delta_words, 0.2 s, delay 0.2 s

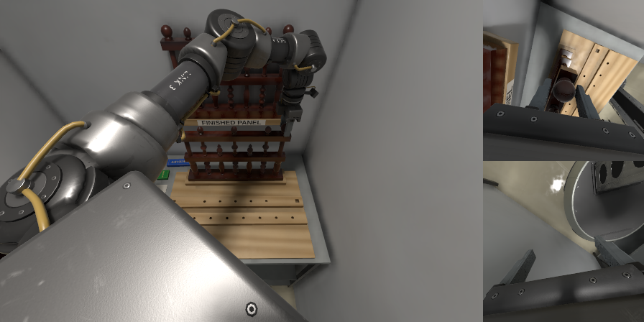R 206 987 -297, -1 100 2, -77 -2 64, 110. L 166 492 575, 0 100 1, 14 1 -99, 45. Base. Head 39 50. Camera 1609, 0 77 64, 100 0 0

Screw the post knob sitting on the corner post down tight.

R right 0 L right 1 near 1 ccw 53 E500500
